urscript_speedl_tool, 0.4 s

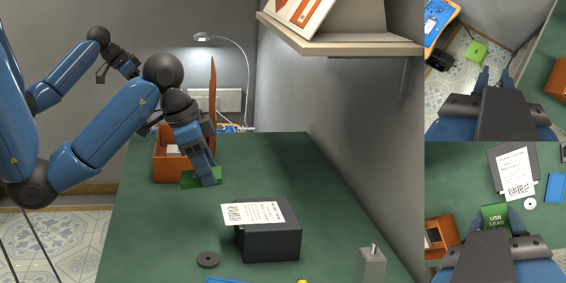R -2 411 797, 38 93 3, 1 2 -100, 53. L -215 422 1416, 57 78 26, 41 1 -91, 30. Base. Camera 542, 1 40 92, 100 -1 0

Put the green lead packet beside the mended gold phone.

speedl(in_tool([-0.153, -0.207, -0.063, 0.13, 0.07, -0.02]), a=5) # right
rq_move(117) # right
speedl(in_tool([0.000, 0.000, 0.000, 0.00, 0.00, 0.00]), a=5) # left
rq_move(175) # left
set_base([0.000, 0.000, 0.000])
